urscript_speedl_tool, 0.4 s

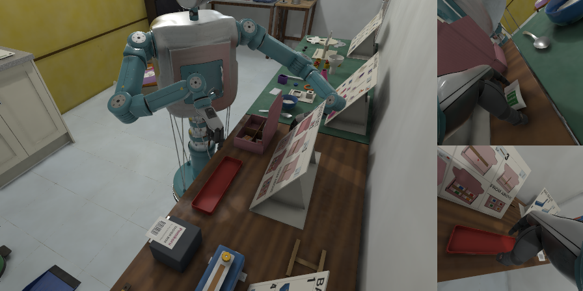R -31 605 728, -5 99 -9, 52 -6 -85, 34, tips 15 13 124, 15 80 125, 6 44 74. L 379 755 969, 0 100 0, 95 0 -30, 56, tips 15 1 125, 15 -95 125, 6 -44 74. Base. Camera 772, -2 65 76, 100 2 0

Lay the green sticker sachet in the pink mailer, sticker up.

speedl(in_tool([0.000, 0.000, 0.000, 0.00, 0.00, 0.00]), a=5) # right
rq_move(165) # right
set_thumb([0.000, 0.000, 0.000]) # right
set_index([0.000, 0.000, 0.000]) # right
set_middle([0.000, 0.000, 0.000]) # right
speedl(in_tool([0.000, 0.000, 0.000, 0.00, 0.00, 0.00]), a=5) # left
rq_move(118) # left
set_thumb([0.000, -0.012, 0.000]) # left
set_index([0.000, 0.013, 0.000]) # left
set_middle([0.000, 0.000, 0.000]) # left
set_base([0.000, 0.000, 0.000])
